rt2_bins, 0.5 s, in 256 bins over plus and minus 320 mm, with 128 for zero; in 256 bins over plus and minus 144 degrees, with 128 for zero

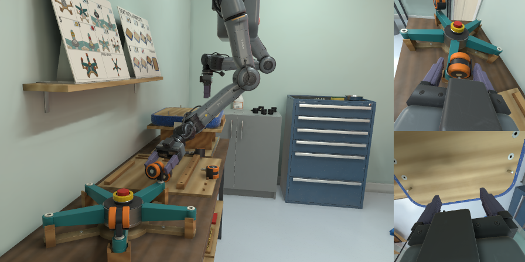R 170 -330 312, 0 0 -100, 0 -100 0, 94. L 244 537 128, 30 85 -44, 95 -33 1, 71. Base. Camera -34 1600 474, 13 -97 -19, -99 -14 3

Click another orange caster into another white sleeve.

0 128 128 128 128 128 128 0 129 130 128 98 138 125 63 128 128 128
